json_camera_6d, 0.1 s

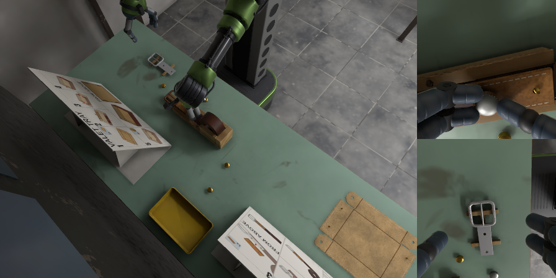R -246 -411 1003, 8 37 93, 67 -71 23, 80, tips 0 -49 146, 12 48 147, -12 48 147. L -67 -103 989, 8 40 91, -49 -78 38, 13, tips 0 18 129, 12 -12 130, -12 -13 131. Base. Camera 903, -6 -38 -92
{"right": {"position": [-0.246, -0.411, 1.003], "rotation": [-0.737, -0.604, 0.303, 0.671, -0.706, 0.227], "gripper": 0.080, "thumb": [0.000, -0.049, 0.146], "index": [0.012, 0.048, 0.147], "middle": [-0.012, 0.048, 0.147]}, "left": {"position": [-0.067, -0.103, 0.989], "rotation": [-0.870, 0.475, -0.133, -0.487, -0.784, 0.385], "gripper": 0.013, "thumb": [0.000, 0.018, 0.129], "index": [0.012, -0.012, 0.130], "middle": [-0.012, -0.013, 0.131]}, "base": [0.000, 0.000, 0.000]}

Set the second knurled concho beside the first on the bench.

{"right": {"position": [-0.246, -0.411, 1.004], "rotation": [-0.737, -0.604, 0.302, 0.671, -0.706, 0.227], "gripper": 0.080, "thumb": [0.000, -0.049, 0.146], "index": [0.012, 0.048, 0.147], "middle": [-0.012, 0.048, 0.147]}, "left": {"position": [-0.066, -0.104, 0.989], "rotation": [-0.424, 0.845, -0.326, -0.902, -0.363, 0.233], "gripper": 0.000, "thumb": [0.000, 0.014, 0.127], "index": [0.012, -0.010, 0.129], "middle": [-0.012, -0.010, 0.129]}, "base": [0.000, 0.000, 0.000]}
